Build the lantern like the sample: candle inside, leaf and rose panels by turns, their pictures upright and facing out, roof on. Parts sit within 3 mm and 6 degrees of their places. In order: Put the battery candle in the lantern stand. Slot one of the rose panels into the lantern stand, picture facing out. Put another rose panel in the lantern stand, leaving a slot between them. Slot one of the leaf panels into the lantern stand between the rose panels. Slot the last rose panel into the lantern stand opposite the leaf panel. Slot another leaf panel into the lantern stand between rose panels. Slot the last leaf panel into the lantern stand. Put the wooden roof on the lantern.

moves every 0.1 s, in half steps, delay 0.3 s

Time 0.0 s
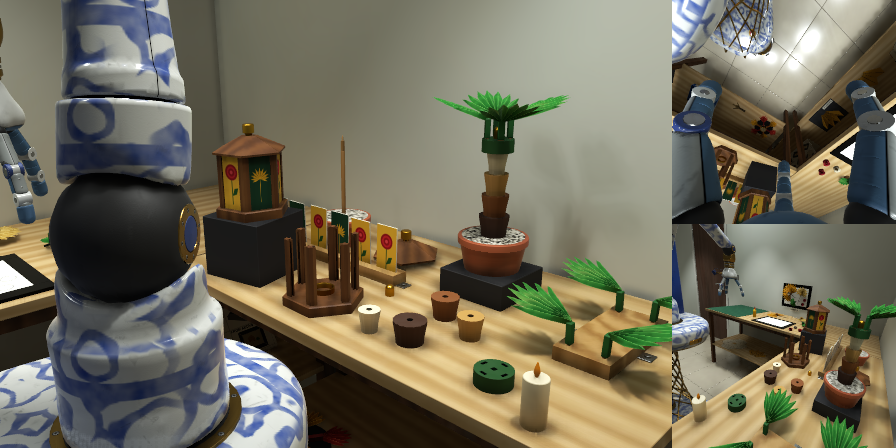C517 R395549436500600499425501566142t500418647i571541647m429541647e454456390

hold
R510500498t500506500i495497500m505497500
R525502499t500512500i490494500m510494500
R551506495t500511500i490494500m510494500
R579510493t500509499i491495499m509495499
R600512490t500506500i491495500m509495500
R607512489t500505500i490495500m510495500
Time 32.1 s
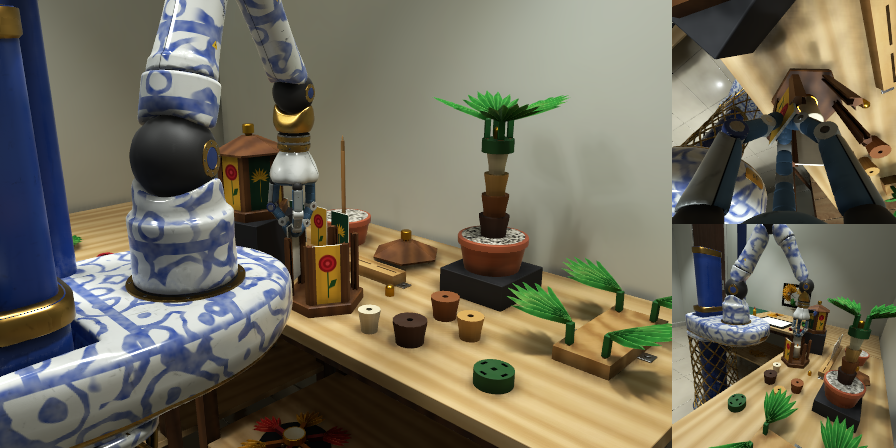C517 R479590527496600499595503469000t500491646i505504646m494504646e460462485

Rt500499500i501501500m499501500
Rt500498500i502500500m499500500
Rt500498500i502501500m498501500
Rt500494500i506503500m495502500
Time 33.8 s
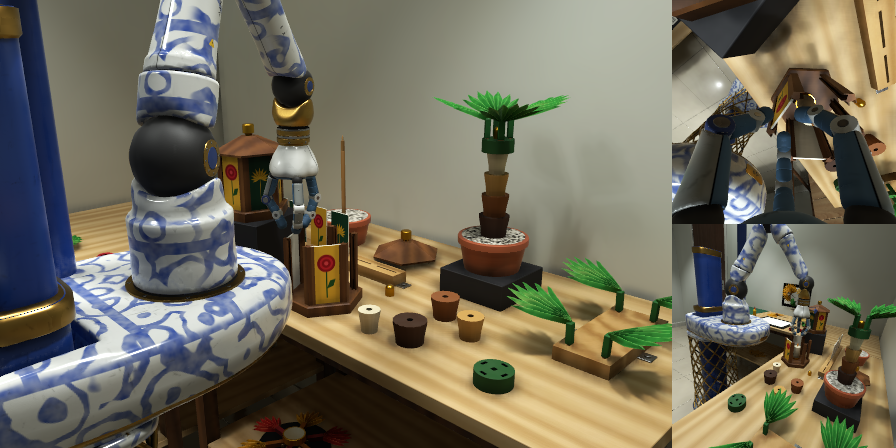C517 R480581529496600500597504474029t500477647i520511647m480511647e458459479

R551492597501440498500
R546500599501440498500
R542506602504438497500
R535512603504438497500
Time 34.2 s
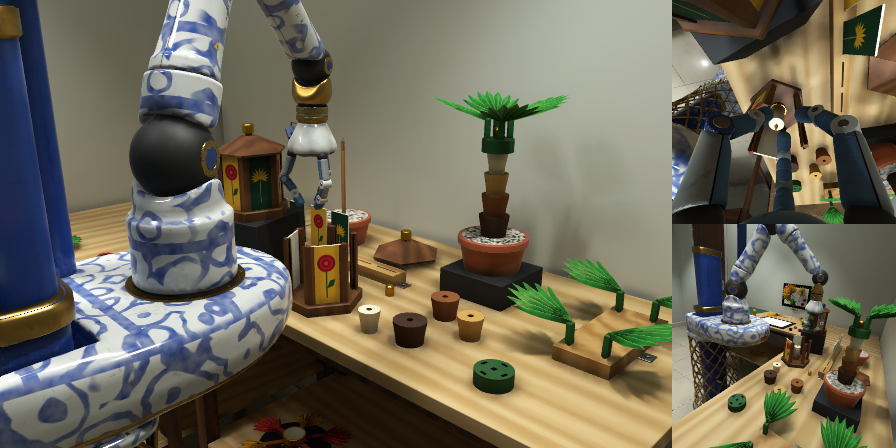C517 R490576545496600499599504511030t500477647i520511647m480511647e464464487

R529522598502440496500
R522534588502444496500
R513536557504462497500
R505534527504480497500
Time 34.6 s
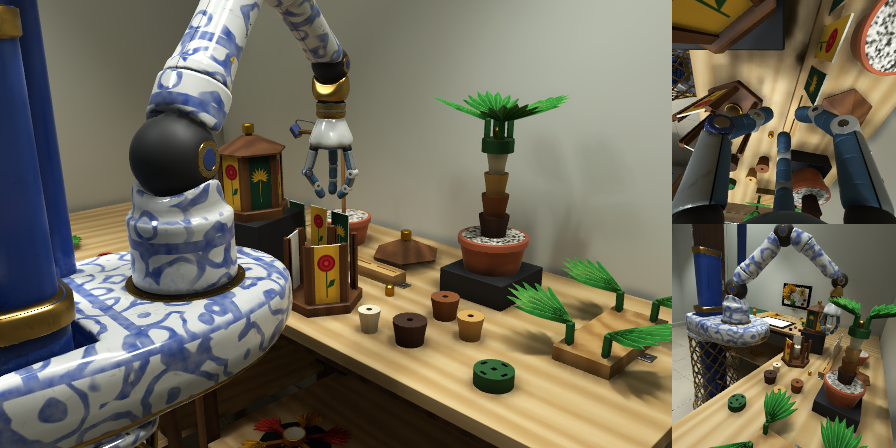C517 R498578566498600499585502553030t500477647i520511647m480511647e471476502

R500520509
hold
hold
hold
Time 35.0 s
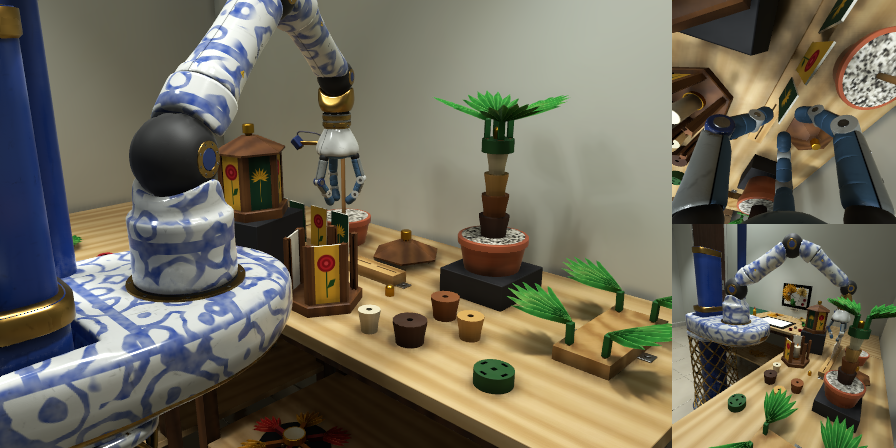C517 R499585574500600500573500568030t500477647i520511647m480511647e474484508

hold
R502508501t500503500i498498500m503498500
R505518503t500505500i496497500m505497500
R506536505t500505500i496497500
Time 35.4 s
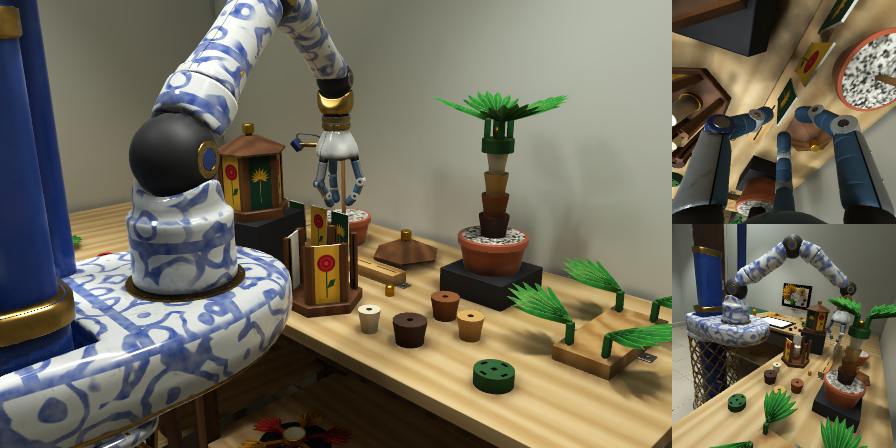C517 R499585574500600500573500568030t500477647i520511647m480511647e474484508

R506546505t500505500i495498500m505497500
R503540504t500505500i495498500m505497500
R500526500t500505500i495498500m505497500
R499512497t500505500i495497500m505497500
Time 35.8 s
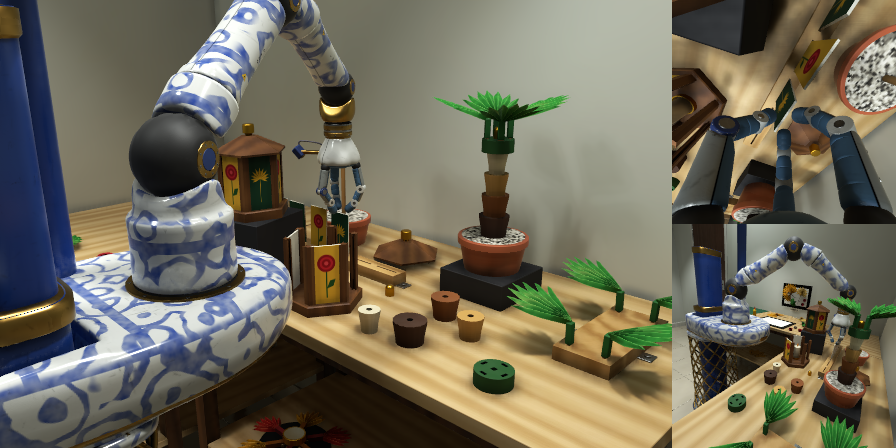C517 R500591575500600500574500568019t500483647i516509647m485509647e475487510

R499504497t500505500i495497500m505497500
Rt500505500i495497500m505497500
Rt500500499i495497500m501499500
Rt500499499i494496499
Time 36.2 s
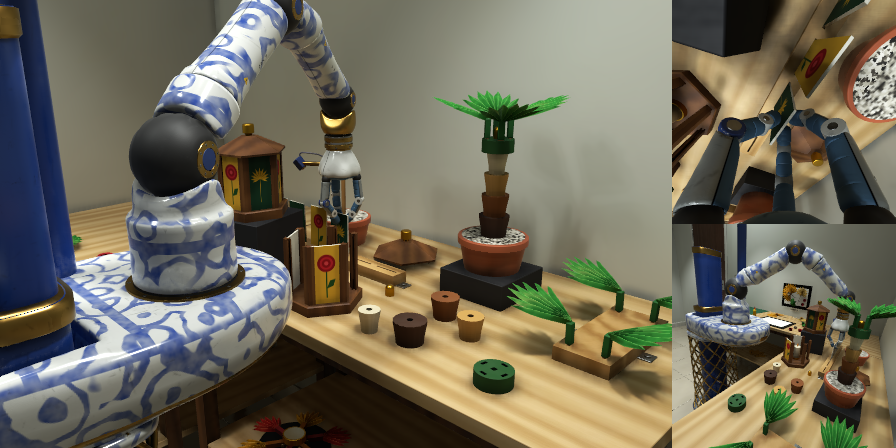C517 R500595575500600500574500568007t500489647i510506647m490506647e476489511

Rt500506497i495496496m507495496
R500498500t500513494i490493492m514491491
R500486500t500519491i484490487m521488486
R500470500t500518491i483488487m520488486
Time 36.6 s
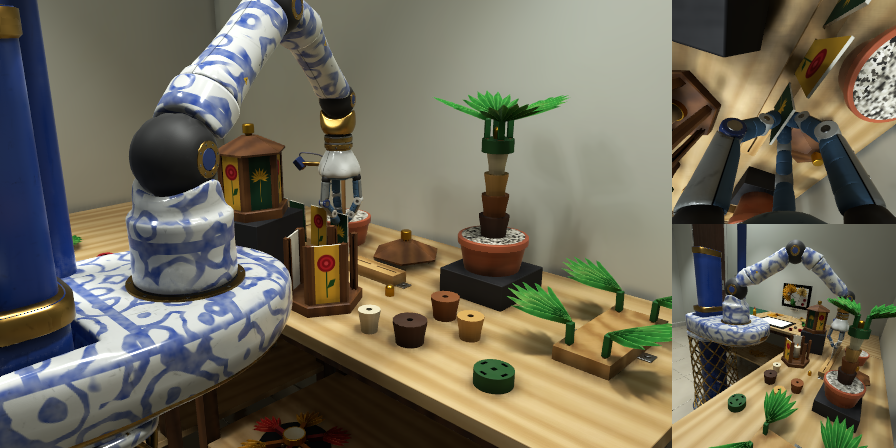C517 R500595575500600500574500568002t500489647i506504647m492504647e476489511

R500458500m519487486
R501448498t500516491i482488486m519487485
R499432493
R494414484
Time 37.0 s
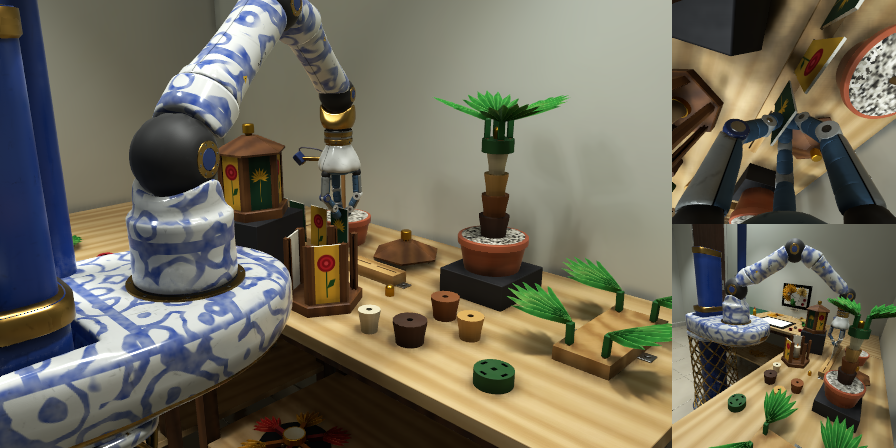C517 R500590575500600500574500568000t500491646i506505646m494505646e475486510

R489408464501502503500
R485414444
R481426427501500503500
R477442414503500504500
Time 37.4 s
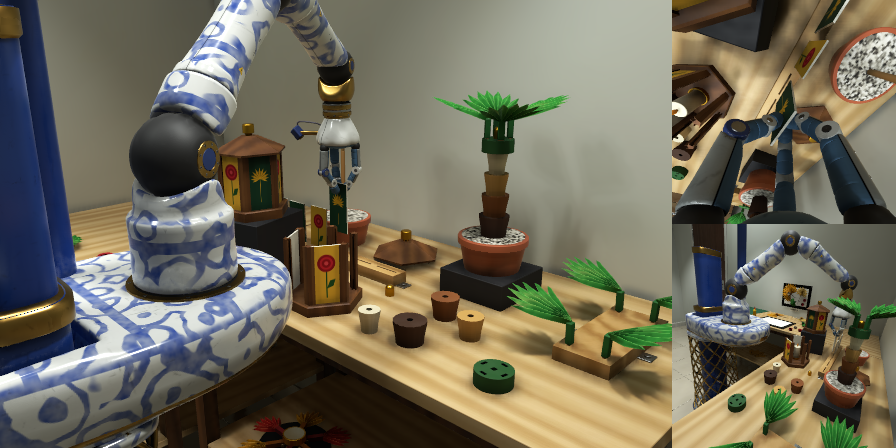C517 R499573571500600501574500567000t500491646i506505646m494505646e473477502

R473456403502500505500
R473468399502500505500
R472476396500500504500
R470482395500502504500
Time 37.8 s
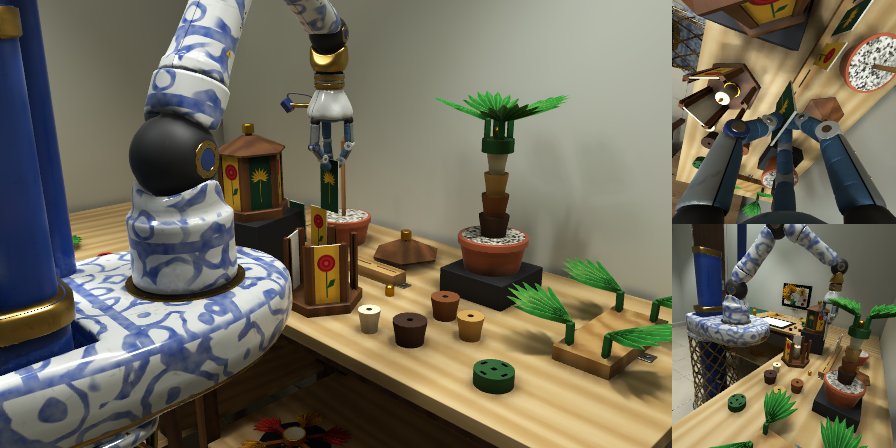C517 R495561554498600504574499567000t500491646i506505646m494505646e467463485

R470488395502502505500
R471494393502500505500
R472504396500500504500
R475512408500500504500
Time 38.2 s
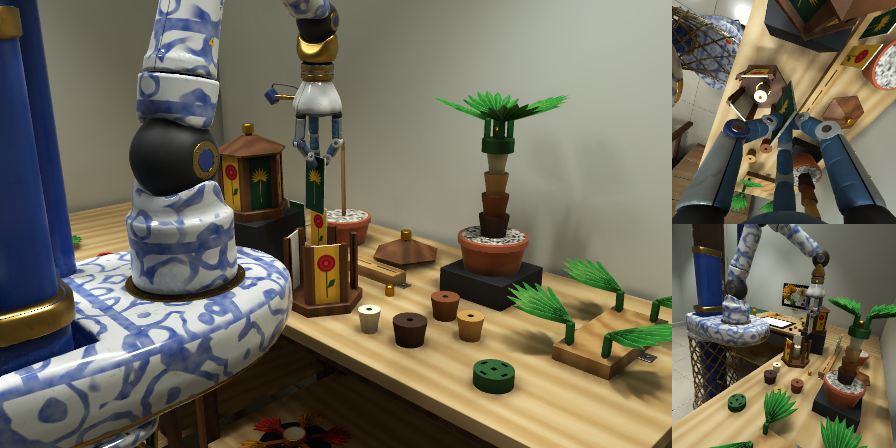C517 R488557533495600506575500567000t500491646i506505646m494505646e459455466

R483522439
R491524467
R499518488
hold
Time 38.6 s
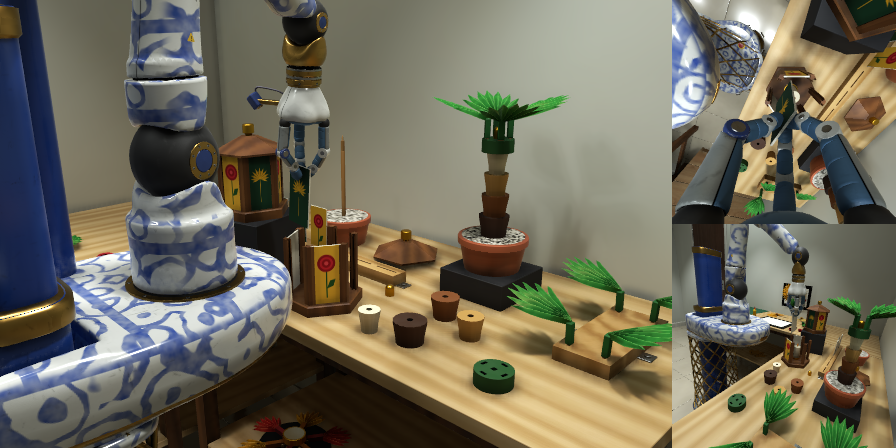C517 R483559514493599508575500567000t500491646i506505646m494505646e451452452

hold
hold
hold
R499504502
R499508502500502500500
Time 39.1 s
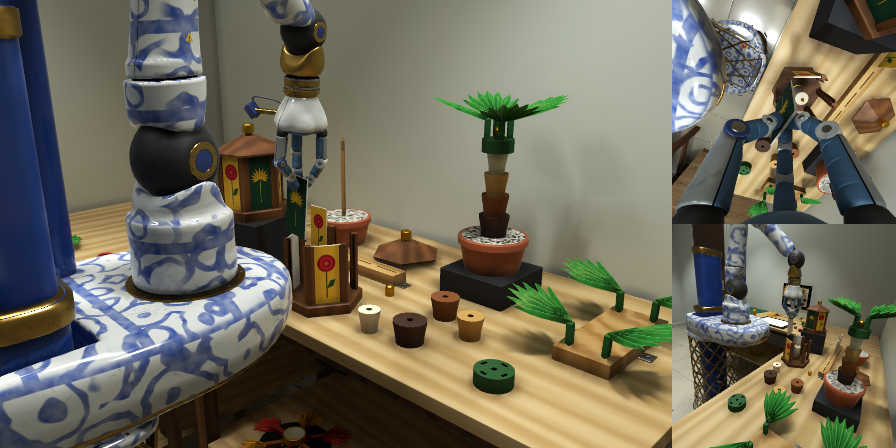C517 R483561513492599507575501567000t500491646i506505646m494505646e452452452

R498510504
R497512501498502499500
R500512500
R501510498
R504506495
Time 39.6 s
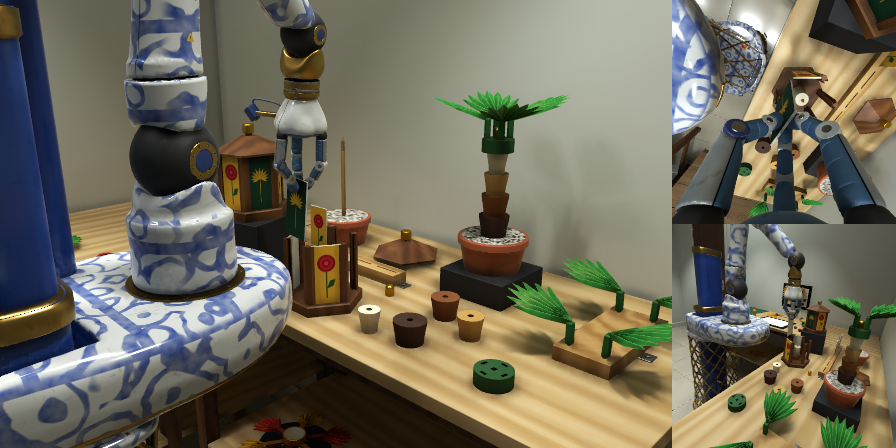C517 R482563513492599507575501566000t500491646i506505646m494505646e453453454

R503506495
R500508500
R498510504498500499500
R498506504496500498500
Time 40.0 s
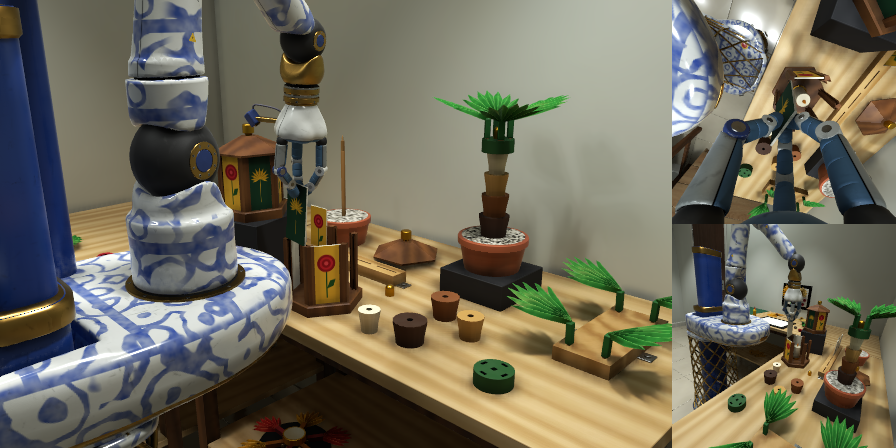C517 R483565512493600506576502565000t500491646i506505646m494505646e453453455

hold
R498500499
hold
R500500500
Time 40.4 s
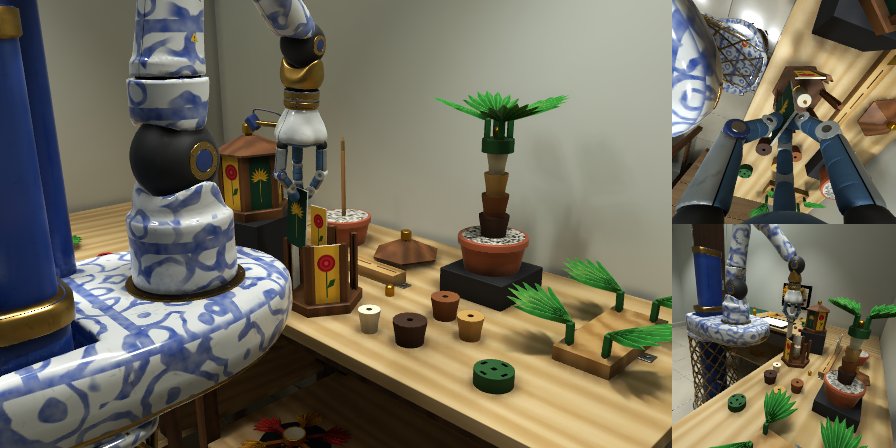C517 R483566513493600505576502565000t500491646i506505646m494505646e454453456

R498508504497500496500
R491520509491500491500
R489546510492500489500
R492574507494500493500
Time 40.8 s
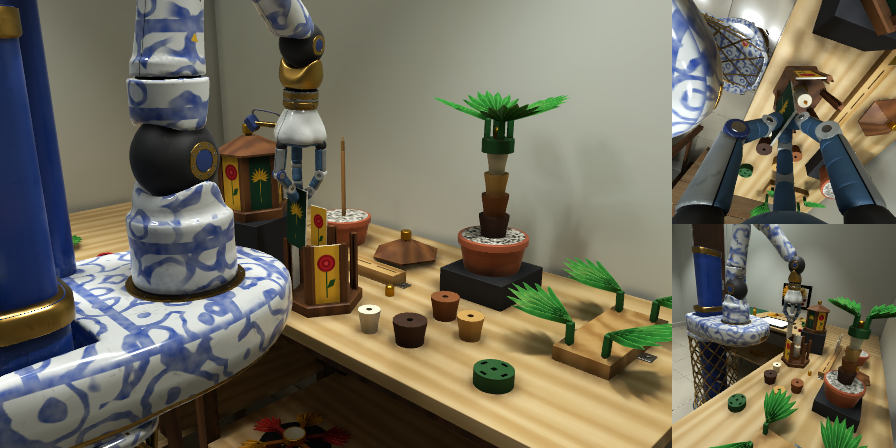C517 R483566513494600504576502565000t500491646i506505646m494505646e454453457

R496588503
R497590501
R497572501
R499548502i483489487m518488487
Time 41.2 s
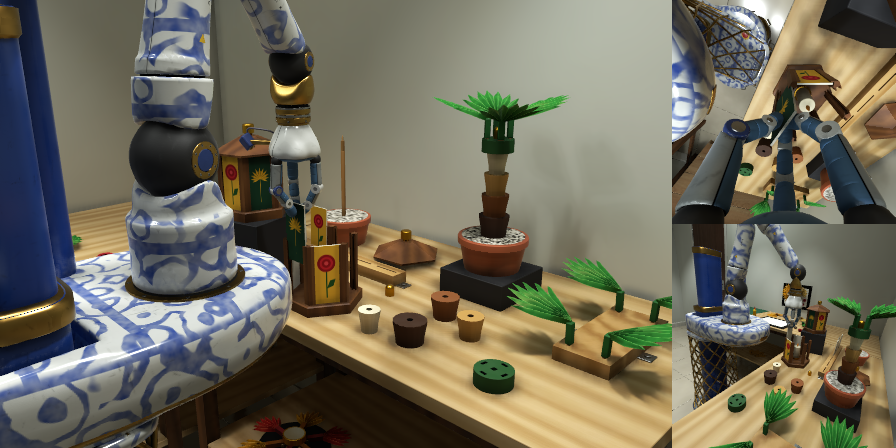C517 R481578514499600499576501565000t500491646i506505646m494505646e460456468

R500526500t500508496i491494495m509494495
Rt500499500i500499500m500499500
Ri501500500m499500500
Rt500498500i501501500m499501500
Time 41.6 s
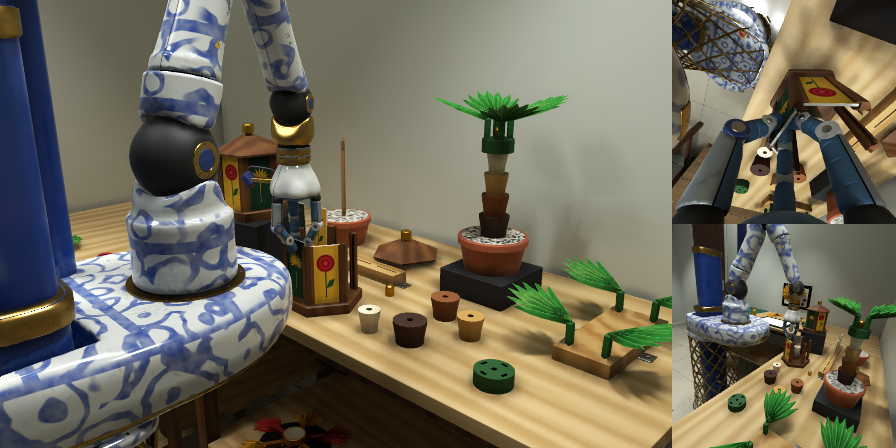C517 R481592514499600498576502565000t500491646i505505646m494505646e465460478

Rt500498499i502501499m498501499
Rt500497499i503501499m497501499
Rt500493500i506502500m494503500
Rt500495500i506502500m494502500
